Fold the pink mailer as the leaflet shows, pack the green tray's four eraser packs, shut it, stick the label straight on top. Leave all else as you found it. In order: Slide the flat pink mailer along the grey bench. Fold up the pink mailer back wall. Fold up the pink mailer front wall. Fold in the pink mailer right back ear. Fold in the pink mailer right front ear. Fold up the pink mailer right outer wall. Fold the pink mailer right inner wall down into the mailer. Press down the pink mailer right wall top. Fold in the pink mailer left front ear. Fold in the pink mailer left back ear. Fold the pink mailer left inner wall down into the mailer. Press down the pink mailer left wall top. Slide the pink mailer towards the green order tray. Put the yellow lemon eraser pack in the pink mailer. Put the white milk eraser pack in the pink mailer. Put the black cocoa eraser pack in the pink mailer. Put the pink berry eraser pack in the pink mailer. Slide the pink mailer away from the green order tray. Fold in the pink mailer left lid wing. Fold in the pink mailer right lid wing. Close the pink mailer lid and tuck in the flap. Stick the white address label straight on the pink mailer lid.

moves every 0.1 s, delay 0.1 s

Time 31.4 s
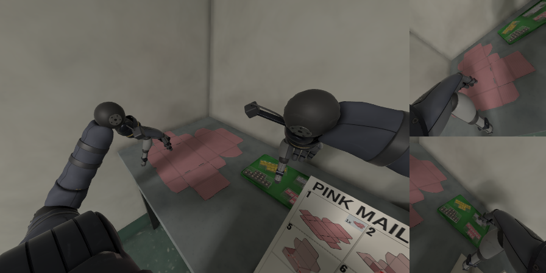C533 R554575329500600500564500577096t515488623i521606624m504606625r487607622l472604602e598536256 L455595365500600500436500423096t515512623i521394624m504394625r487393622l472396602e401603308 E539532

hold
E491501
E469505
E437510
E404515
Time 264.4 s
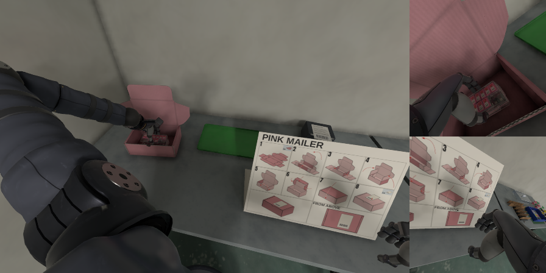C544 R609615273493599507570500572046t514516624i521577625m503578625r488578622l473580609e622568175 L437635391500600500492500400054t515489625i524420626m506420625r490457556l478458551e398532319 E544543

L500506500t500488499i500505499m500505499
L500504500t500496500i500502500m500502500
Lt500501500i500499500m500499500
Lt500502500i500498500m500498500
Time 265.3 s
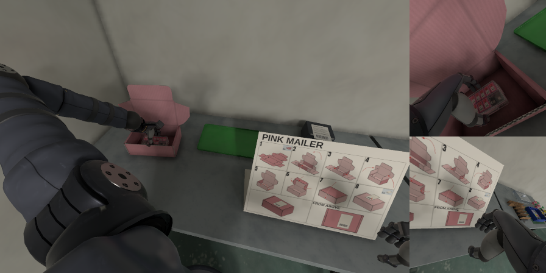C544 R609615273493599507570500572046t514516624i521577625m503578625r488578622l473580609e622568175 L437638391500600500492500400068t515496625i524413626m506414625r490458558l478459553e398535320 E544543

Lr500501504l501500503
Lr500500504l500500503
Lr500500502l500500502
Lr500500502
Lr500500502
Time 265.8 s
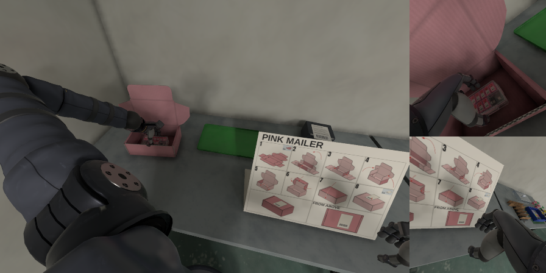C544 R609615273493599507570500572046t514516624i521577625m503578625r488578622l473580609e622568175 L437638391500600500492500400069t515496625i524411625m506412625r490459564l478460558e398535320 E544543

Lr500500502l501500501
Lr500501501
Lr500501501
Ll500501501
L499499500
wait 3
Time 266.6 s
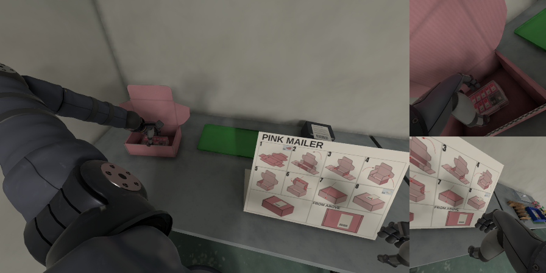C544 R609615273493599507570500572046t514516624i521577625m503578625r488578622l473580609e622568175 L437638391500600500492500400069t515496625i524411625m506412625r490460566l479461560e398535320 E544543

L500481497502500500500t500499500i500501500m500501500
L500464494504499500500t501492500i499504500m500504500r500500499l500500499
L502466494t500496500i500504500r499500500l501500500
L505480495t500496500i500505500m500505500r500500501
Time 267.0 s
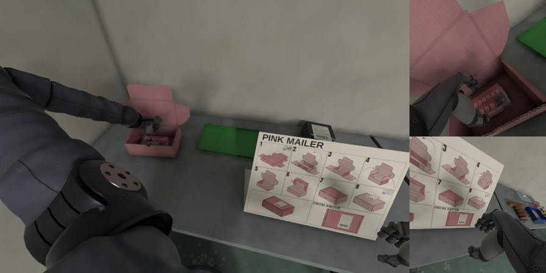C544 R609615273493599507570500572046t514516624i521577625m503578625r488578622l473580609e622568175 L437630390500600503492503400066t515494625i524413625m506413625r490460566l478461560e397529316 E544543

L505491493t500498500i500501500m500502500r500500501
L505496489t500489499i499505500m500505499r500500498l500499498
L505498485499500500500t500496500i500504500m501504500r500500499l500499500
L504497484499500500500t500496500i500505500m501505500
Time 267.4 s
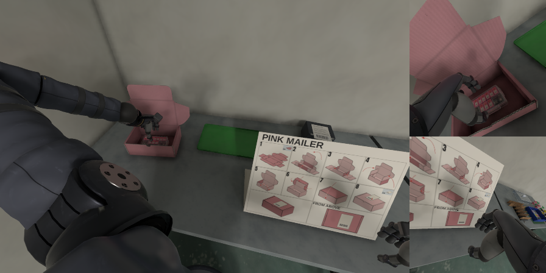C544 R609615273493599507570500572046t514516624i521577625m503578625r488578622l473580609e622568175 L439624386500600504493504400052t515485624i523418626m506419625r490460565l479461559e397525313 E544543

L505497484499500500500i500501500m500500501r500500501l500500501
L506498485498501500500t500490499i500504500m500503500r500500499l500500499
L505499485t500498500m500503500r500500501l500501500
L504499484t500496500i500505500m500505500
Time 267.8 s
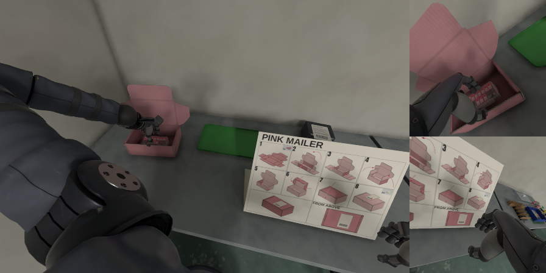C544 R609615273493599507570500572046t514516624i521577625m503578625r488578622l473580609e622568175 L441623379500600502492502400043t515480624i523422626m506422625r490460565l479460559e396523310 E544543

L505498484499500500500t500498500i500505500m500505500r500500501
L505498486i500505500m500505500
L503499491499500500500t500492499i500504499m500504499r500500499l500500499
Lt500499500i500502500m500502500r500499500l501500500
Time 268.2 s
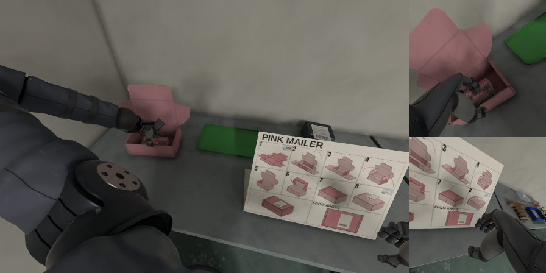C544 R609615273493599508570500572046t514516624i521577625m503578625r488578622l473580609e622568175 L443623373500600501492501400034t515477624i524428626m506428625r490460566l478461560e395522308 E544543

Lt500494499i500504499m500503499r500500499l501500499
Lt500503501i500500501m500500501r500500501l500500501
Li500499500
L502500501 B499500501
R500500501 L503500502 B499500502
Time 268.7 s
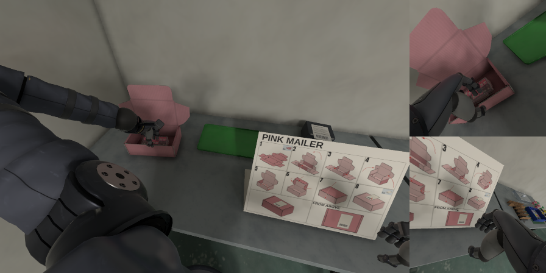C544 R609615273493599507570500572046t514516624i521577625m503578625r488578622l473580609e622568175 L443623372500600500492500400031t515476625i524430625m506430626r490460566l478461560e396521307 E544543

R499500502 L504500502500501500500 B498500504
R499500503500499500500 L505500503 B496500506
R498500503 L506500505 B495500508
R498499502 L508499505500501500500 B494500509
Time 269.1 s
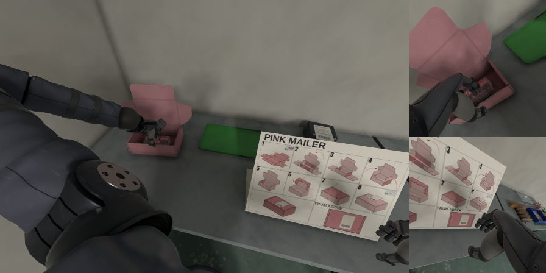C544 R608615274493599507569500572046t514516624i521577625m503578625r488578622l473580609e622569176 L445623374500600500491500400032t515477625i524429625m506430626r490460567l478461560e396522309 E544543

R499499502 L511499506 B493500510
R499500503500499500500 L515500508500502500500 B492500511
R499500503 L517500510500502500500 B492500513
R498500503 L518500510500502500500 B491500515
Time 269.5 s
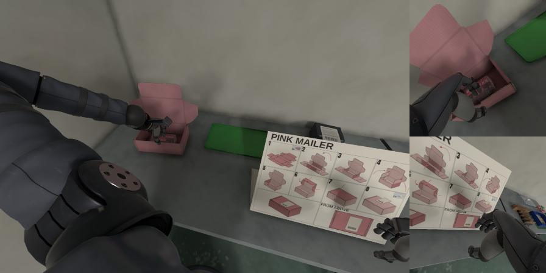C544 R608615275493599507569500573046t514516624i521577625m503578625r488578622l473580609e623569177 L450623376500600500489500401033t515477625i524429625m506430626r490460567l478461560e397525312 E544543

R498500503500499500500 L520500511500503500500 B490500516
R498500502 L522500511500503500500 B489500517
R499500501 L525500512500503500500 B488500518
R499500502 L527500512501503500500 B487500519
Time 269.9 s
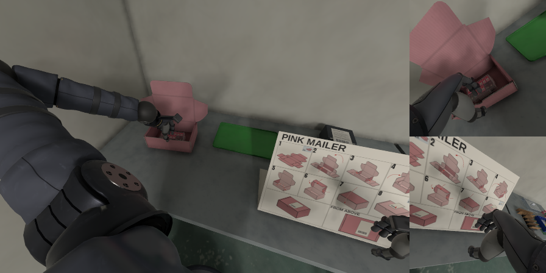C544 R607615276493599507568500573046t514516624i521577625m503578625r488578622l473580609e623569178 L460623382500600499485499401033t515477625i524429625m506430626r490460567l478461560e400530320 E544543

R499500502 L529500513501503499500 B486500520
R499499502500499500500 L530499513500504499500 B486500521
R499499502 L532499513500504500500 B486500522
R499500502 L533500514500504500500 B485500523
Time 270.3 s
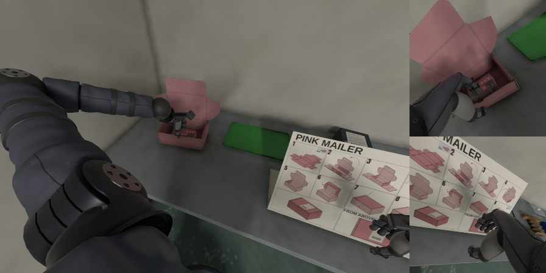C544 R607615277493599507567500574046t514516624i521577625m503578625r488578622l473580609e623569179 L472623387500600500480500402033t515477625i524429625m506430626r490460567l478461560e403541327 E544543

L535500514500504500500 B484500523
R499500501 L536500512501504500500 B484500524
L537500512501504500500 B484500525
R499500501500499500500 L538500512500505500500 B484500525
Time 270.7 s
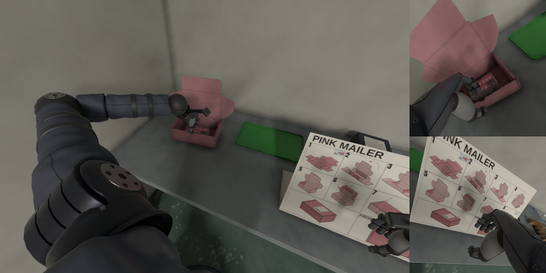C544 R607615278493599507567500574046t514516624i521577625m503578625r488578622l473580609e623570180 L488623393500600500474500403033t515477625i524429625m506430626r490460567l478461560e409558335 E544543

L540500512500505500500 B484500525
R500500501 L541500511500505500500 B484499525
L541500509501505500500 B483499525
L541500509501505499500 B483499524
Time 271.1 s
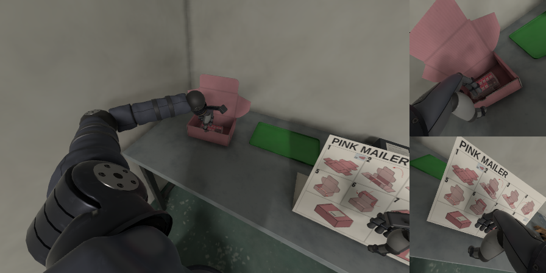C544 R606615278493599507567500575046t514516624i521577625m503578625r488578622l473580609e623570180 L505623398500600499467499406033t515477625i524429625m506430626r490460567l478461560e422575342 E544543

R500500498 L542499508500505499500 B483500524
L542499507500505500500 B484500524
L542500506501505500500 B484499524
L540500506501504500500 B485499524
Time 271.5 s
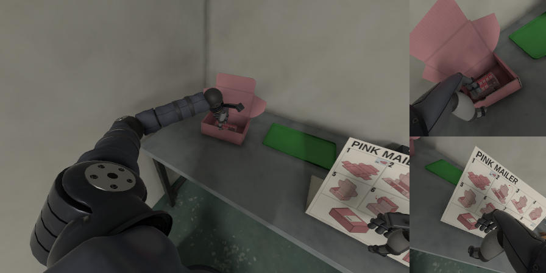C544 R606615278493599507567500575046t514516624i521577625m503578625r488578622l473580609e623570180 L523623401500600499460499409033t515477625i524429625m506430626r490460567l478461560e439584347 E544543

L539500505500504500500 B485500522
R501499499500501500500 L540500503500505500500 B485500521
R502500498 L540500502501505500500 B485500522
L536499502501504500500 B486500522
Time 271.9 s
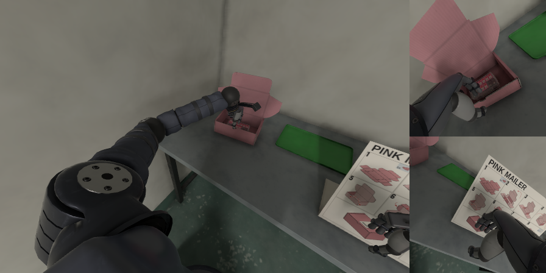C544 R607615278493600507567500574046t514516624i521577625m503578625r488578622l473580609e623570180 L540623403500600499453499412033t515477625i524429625m506430626r490460567l478461560e456587349 E544543

R499500499 L534500501500504499500 B487500520
R500500499 L534500501500504499500 B488500518
R501500498 L533500500501504500500 B488500517
R502500497 L532500499501504500500 B489500516
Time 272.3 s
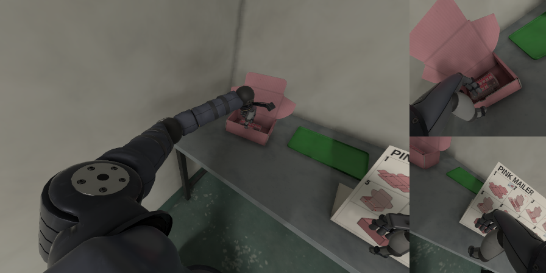C544 R607615277493600507567500574046t514516624i521577625m503578625r488578622l473580609e623570179 L555623404500600499448500415033t515477625i524429625m506430626r490460567l478461560e470588349 E544543

R501500497500501500500 L529500498500503500500 B490500516
R501500498 L526499499500503500500 B491500514
R501500498 L524500499500503500500 B492500513
R501500497 L523500497500503499500 B493500511
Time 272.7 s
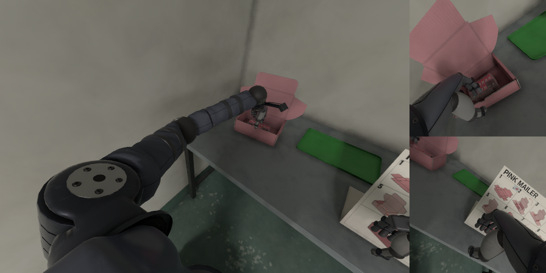C544 R607615276493600507568500573046t514516624i521577625m503578625r488578622l473580609e623569178 L567623403500600499444499417033t515477625i524429625m506430626r490460567l478461560e482586347 E544543

R501500497500501500500 L521500496 B493500509
R502500497 L518499497501502500500 B494500508
R502499497 L515500497501502500500 B496500507
R501499498 L512500498500502500500 B497500505
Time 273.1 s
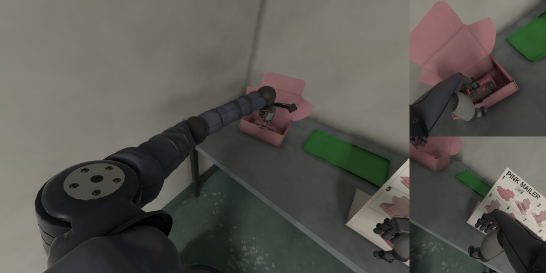C544 R608615275493600507569500573046t514516624i521577625m503578625r488578622l473580609e623569177 L576623402500600500441500419033t515477625i524429625m506430626r490460567l478461560e490584345 E544543

R501500498500501500500 L510500498 B498500503
R502500496 L508500497500501500500
R502500496500501500500 L506500497
R501500497 L505500498
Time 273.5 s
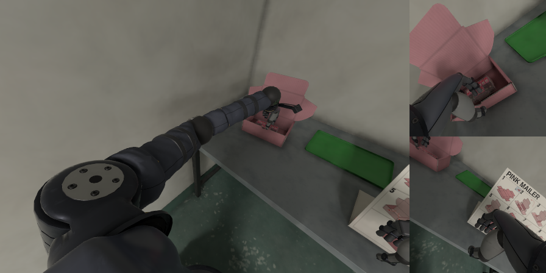C544 R609615274493600507569500572046t514516624i521577625m503578625r488578622l473580609e622569176 L580623401500600500439500421033t515477625i524429625m506430626r490460567l478461560e494583344 E544543

hold
hold
hold
E492499
E468497
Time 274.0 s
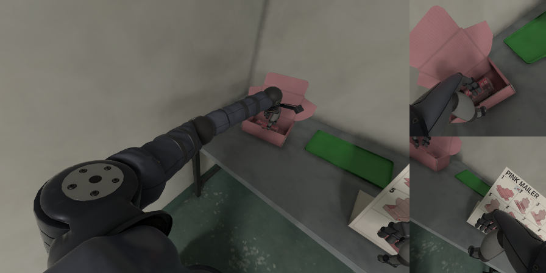C544 R609615273493600507570500572046t514516624i521577625m503578625r488578622l473580609e622569175 L581623400500600500439500421033t515477625i524429625m506430626r490460567l478461560e495582343 E544543

E437494
E412492
E407492
E426493
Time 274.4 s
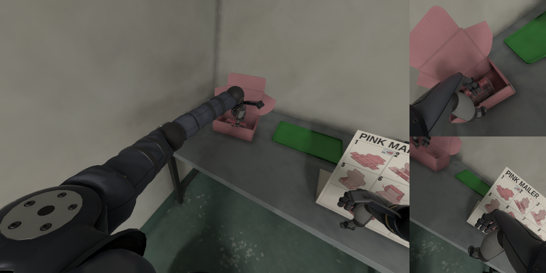C543 R597615295492600506553500585046t514516624i521577625m503578625r488578622l473580609e631569202 L544623413500600500457500410033t515477625i524429625m506430626r490460567l478461560e472583340 E532542

hold
hold
hold
hold
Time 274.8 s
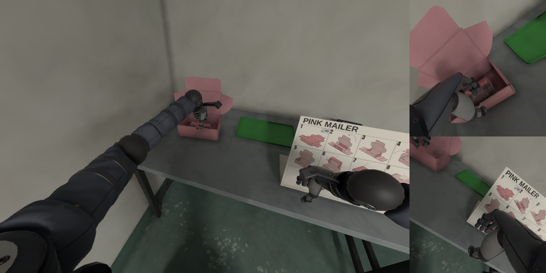C541 R578616317491600503530500595046t514516624i521577625m503578625r488578622l473580609e633570235 L496624418500600500481500402033t515477625i524429625m506430626r490460567l478461560e445583329 E518541

hold
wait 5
L501510499
L502520499500501500500t500499500i500501501
L502523499i500501501
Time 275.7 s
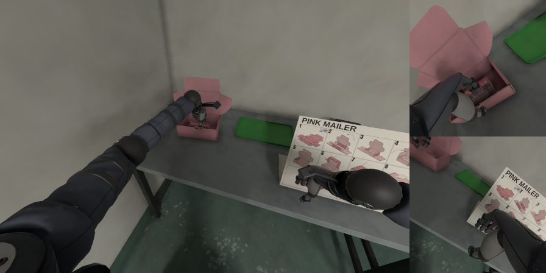C541 R577616317491600503530500595046t514516624i521577625m503578625r488578622l473580609e633570236 L496625418500600500481500402033t515477625i524429625m506430626r490460567l478461560e445584329 E517541

L502519500i500501500
L501516500
L500513500
L499507500
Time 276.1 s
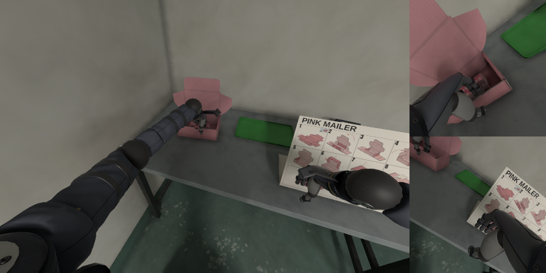C541 R577616317491600503530500595046t514516624i521577625m503578625r488578622l473580609e633570236 L496634418500600500481500402031t515476625i523431626m506430626r490460567l478461560e446587327 E517541

L500502500
hold
Lt500494500i500505500m500506500
hold
Lt500494500i500505500m500506500
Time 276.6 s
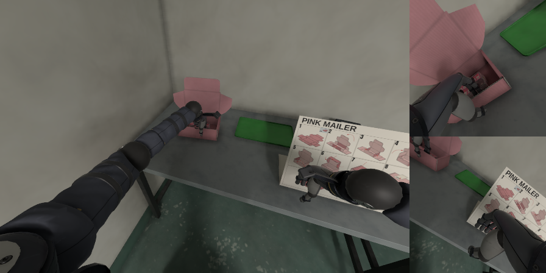C541 R577616317491600503530500595046t514516624i521577625m503578625r488578622l473580609e633570236 L496636418500600500481500402029t515475625i524431625m506431626r490460567l478461560e447588327 E517541

Lt500495500i500505500m500506500
Lt500495500i500505500m500506500
Lt500495500i500505500m500506500
Lt500495500i500505500m500506500
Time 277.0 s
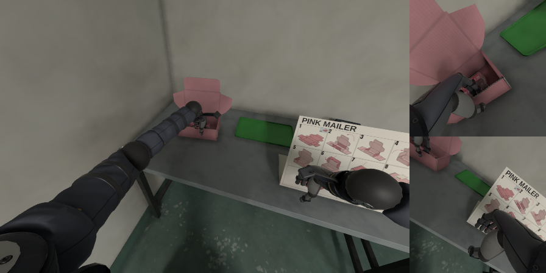C541 R577616317491600503530500595046t514516624i521577625m503578625r488578622l473580609e633570236 L496636418500600500481500402014t515468625i524438626m506439626r490460567l478461560e447588327 E517541

Lt500494500i500505500m500506500
Lt500494500i500506500m500501500
Lt500494500i500506500m500500499
L500500496500501500500t500498500i500503500m500503499
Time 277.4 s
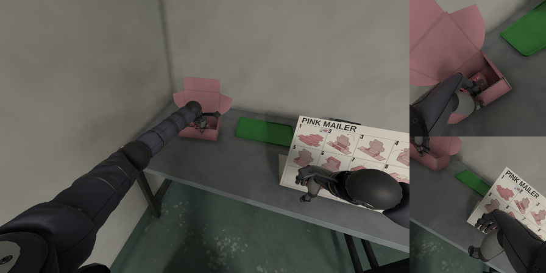C541 R577616317491600503530500595046t514516624i521577625m503578625r488578622l473580609e633570236 L496636418500600500481500402002t516461625i524444626m507444626r490460567l478461560e447588327 E517541

L500500489t500491497i499504498m499507498r500500498l501500499
L500501482500501500500t501484493i498508496m499510496r500500497l501500497
L500501477t502479491i497510495m499511495
L500500471500501500500t502481491m499511494r500500497l501500497
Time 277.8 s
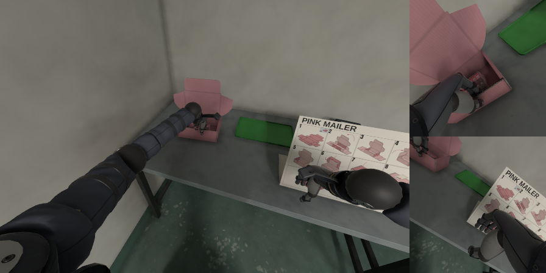C541 R577616317491600503530500595046t514516624i521577625m503578625r488578622l473580609e633570236 L496636414500600500479500402000t515459625i524445626m506445626r490460565l479461559e442590326 E517541

L500500464500502500500t503481492i498511496r500500497l501499497
L500499458499503500500m499512494r500500497e470512488
L500499454499503500500i498510496m500511495r500500497l500500498e470510487
L500500452r500500497l500500498e473510486
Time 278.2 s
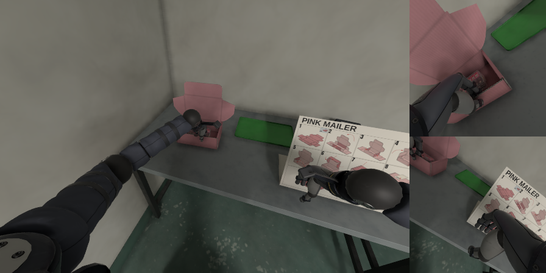C541 R577616317491600503530500595046t514516624i521577625m503578625r488578622l473580609e633570236 L496636402500600501477501403000t515458624i524446625m505446625r490460562l479461556e431596321 E517541

L500499451499502500500
L501499451499503500500r500499497l500499498
L501500451499503500500
L500500452499503500500
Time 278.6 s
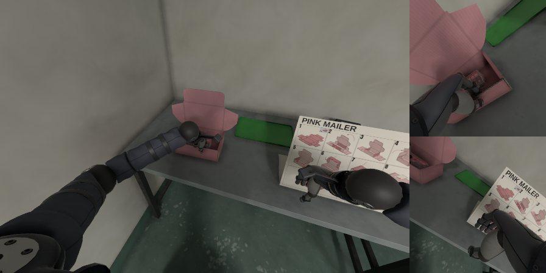C541 R577616317491600503530500595046t514516624i521577625m503578625r488578622l473580609e633570236 L496636379500600500474500404000t515459624i523446625m507446626r490460558l479460553e420601315 E517541

L500500452499503500500r499499499l500499499
L500500452499503500500
L500500453e488503490
L501499459499502500500r500498499l500499499
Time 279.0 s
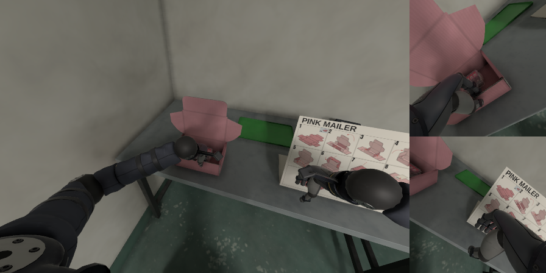C541 R577616317491600503530500595046t514516624i521577625m503578625r488578622l473580609e633570236 L496636361500600500470500405000t515459624i523446625m507446626r490459557l478459552e413604309 E517541

L500500469500502500500
L500500481t501490496i499505498m499506497r500499500
L500499492t499500500i500501500m500500501r500501501l500501501
Lt500502500i500499500m500498500
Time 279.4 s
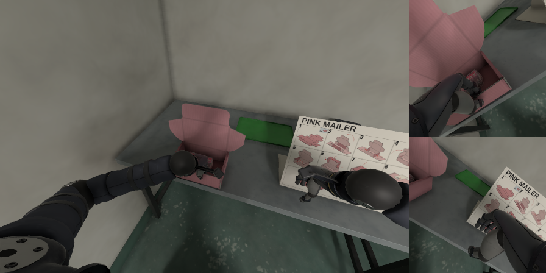C541 R577616317491600503530500595046t514516624i521577625m503578625r488578622l473580609e633570236 L496636345500600501468501405000t515459624i523446625m507446626r490457556l478458551e410606306 E517541

Lt500502500i500497500m500497500
Lt500503499i500496499m500496499
Lt500508500i500492500m500493500r500501502l501500501
Lt500512500i500490500m500489500l501502503
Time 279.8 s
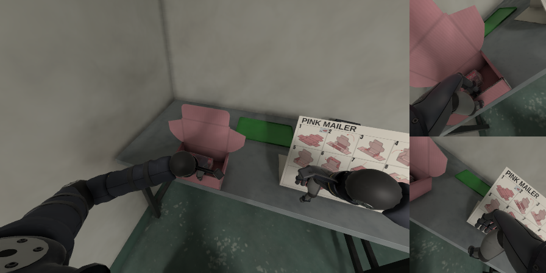C541 R577616317491600503530500595046t514516624i521577625m503578625r488578622l473580609e633570236 L496636344500600500467500405004t515462624i523443625m506443626r490458557l478459552e410606306 E517541

Lm500492500r500501506l501502505
Ll500500504
Lr500500503l500500503
Lr500500502
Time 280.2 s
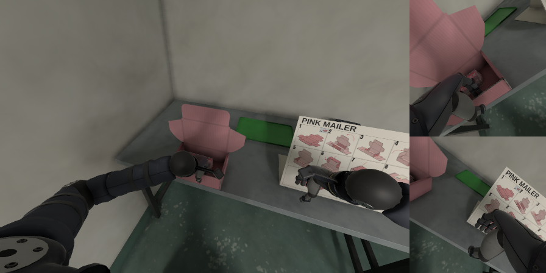C541 R577616317491600503530500595046t514516624i521577625m503578625r488578622l473580609e633570236 L496636344500600500467500405025t515473624i523433625m506433626r490460562l478461556e410606306 E517541

Lr500500502l501501503
L500495500t500503500i500497500m500497500r500500502l501500502
L500485500r500500502
L500473500t500505500i500495500m500495500
L501465499
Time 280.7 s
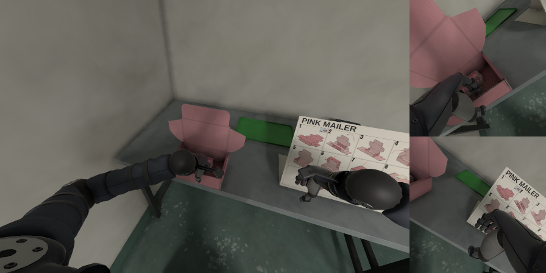C541 R577616317491600503530500595046t514516624i521577625m503578625r488578622l473580609e633570236 L496633344500600500468500405030t515475624i523431625m506431626r490460565l479461559e410605307 E517541

L501470500
L500485500
hold
hold
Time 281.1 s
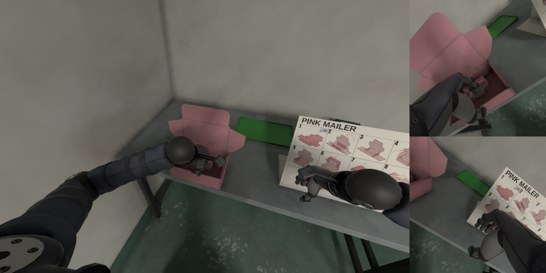C541 R577616317491600503530500595046t514516624i521577625m503578625r488578622l473580609e633570236 L496622344500600500468500405036t515479624i523428625m506428626r490460566l479461559e412602311 E517541

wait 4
Rt501499500i500502500m501501500
Rt500493501i500509501m501505501r500495498l500499500
Rt500483501i501517501m501514501r500479487l502484497
Rt500478500i502524499m502522501r502463465l505465483
